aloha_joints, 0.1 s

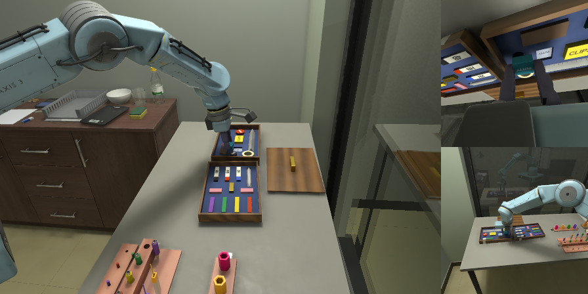R joints 12 67 18 61 -48 59 -128, 746 -70 57, 10 -14 -98, 80 60 0, 26. Torso joints 506. Camera 241 -637 486, 56 66 -50, 74 -67 -6
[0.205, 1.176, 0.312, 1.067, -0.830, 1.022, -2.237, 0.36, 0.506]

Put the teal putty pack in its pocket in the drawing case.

[0.171, 1.285, 0.319, 0.829, -0.842, 1.145, -2.384, 0.30, 0.506]
